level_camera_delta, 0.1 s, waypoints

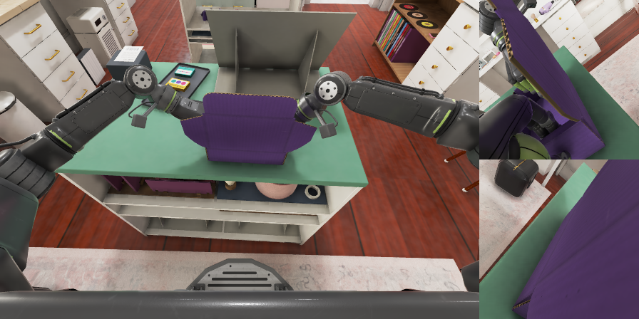R 107 478 376, 5 100 1, -100 5 7, 66, tips 15 6 124, 24 88 126, 6 86 126, -10 40 66, -22 39 60. L -86 455 387, 20 98 -2, -98 20 6, 3, tips 15 -39 122, 21 -57 125, 3 -57 124, -10 -42 57, -22 -41 51. Base. Head 0 55. Camera 1229, 0 82 57, 100 0 0

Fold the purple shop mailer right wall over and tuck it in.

R504508499499500498498t500499500i500499499m499496500r500500500l500500500 L498497502500500490497t505470485i499519492m502516492r500499499l501500500 B500500500 E502500
